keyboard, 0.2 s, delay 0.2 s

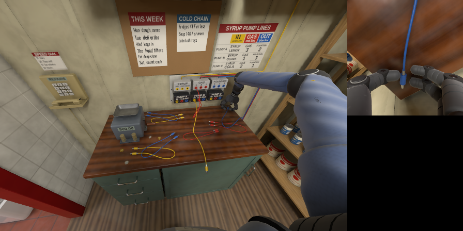R 524 701 902, 0 99 17, -87 -8 48, 21, tips 0 -22 159, 15 21 160, -15 21 160. Base. Camera 1606, 0 66 76, 100 0 0

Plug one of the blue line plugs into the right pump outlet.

> x11 thumb 0 2 0 index 0 -2 0 middle 0 -2 0
